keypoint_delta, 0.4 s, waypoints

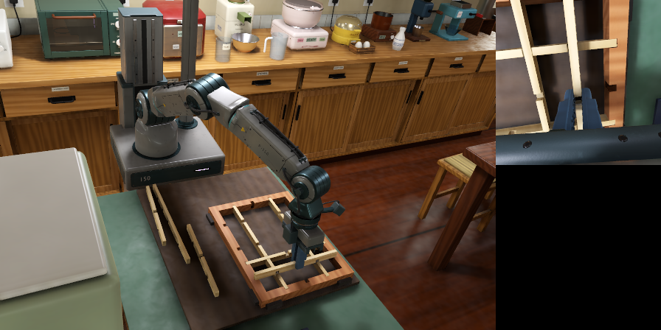R 213 774 732, 5 99 -10, 42 -11 -90, 8. Base. Camera 1627, 7 56 82, 99 -12 0

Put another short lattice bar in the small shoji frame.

R500505505503498493496500507 B500500500
